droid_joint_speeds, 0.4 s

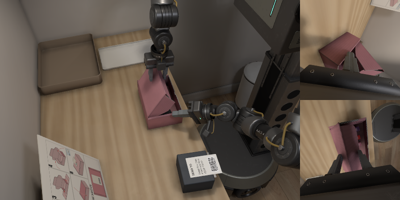R joints 97 -3 -118 88 -62 4 91, 510 -12 968, 6 -1 -100, -100 1 -6, 48. L joints 35 42 -103 112 47 -32 -39, 474 135 885, 81 -45 -38, 43 1 90, 0. Torso joints 842. Camera 713 780 1770, -13 -64 -76, -97 24 -3

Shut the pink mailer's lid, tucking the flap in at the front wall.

[-0.04, -0.13, -0.18, 0.57, -0.04, -0.96, 0.66, 0.57, 0.02, 0.02, 0.01, 0.05, 0.00, -0.03, -0.02, 1.00, -0.016]
